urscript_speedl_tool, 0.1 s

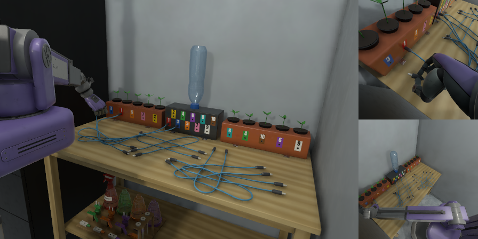R -426 390 1288, -16 87 47, 93 30 -24, 0, tips 17 36 105, 19 56 103, 7 32 69, -8 28 63, -17 31 55. Base. Camera 444, 1 30 96, 100 -5 0

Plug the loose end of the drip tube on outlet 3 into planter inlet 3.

speedl(in_tool([0.059, 0.011, 0.081, -0.01, 0.17, 0.50]), a=5)
rq_move(254)
set_thumb([0.000, 0.000, 0.000])
set_index([0.000, 0.000, 0.000])
set_middle([0.000, 0.000, 0.000])
set_ring([0.000, 0.000, 0.000])
set_little([0.008, 0.000, 0.010])
set_base([0.000, 0.000, 0.00])
